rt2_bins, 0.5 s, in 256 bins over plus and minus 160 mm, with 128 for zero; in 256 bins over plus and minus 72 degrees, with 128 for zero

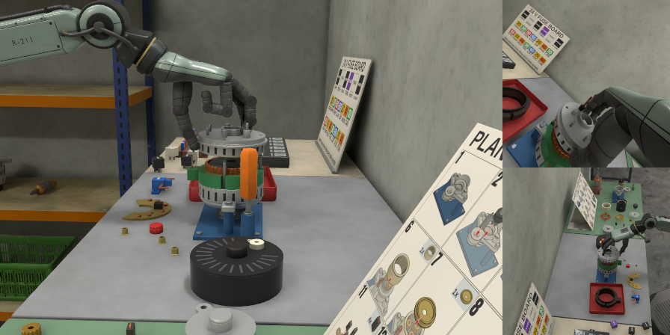R 579 -178 172, 28 -9 -95, 92 -25 30, 76, tips 20 8 149, 30 106 150, 8 101 149, -14 52 67. Base. Camera 238 -950 323, 45 86 -25, 89 -46 2

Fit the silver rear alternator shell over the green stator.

0 128 128 120 128 128 128 119 128 128 128 128 128 128 128 128 128 128 128 128 128 128 128
